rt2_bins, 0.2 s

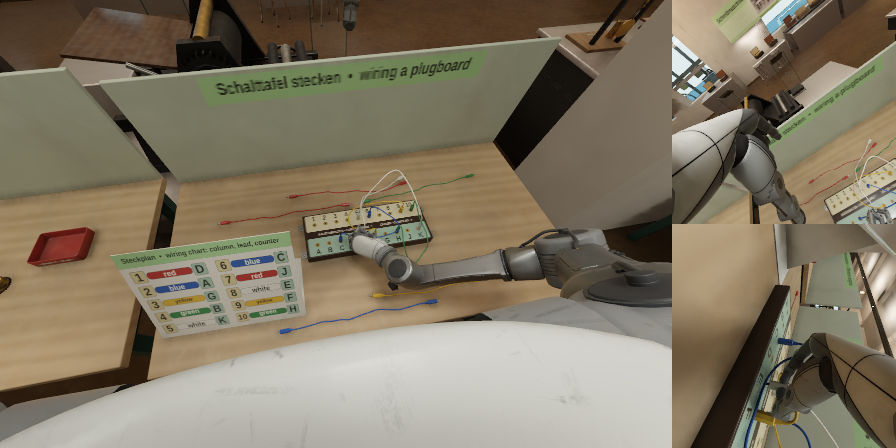R 507 -179 865, 80 -27 -53, 34 94 4, 0, tips 18 38 122, 20 59 123, 7 48 68, -11 47 60. L 552 -106 1473, 0 0 -100, -100 0 0, 73, tips 9 10 133, 16 -112 134, 6 -47 80, -11 -44 71. Base. Head -10 59. Camera 121 -14 1610, 50 -9 -86, -18 -98 0

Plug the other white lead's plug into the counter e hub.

0 128 128 124 128 128 128 255 128 129 127 128 127 127 128 128 128 128 128 128 128 128 128 128 128 128 73 128 128 128 128 128 128 128 128 128 128 128 128 128 128 128 128 128
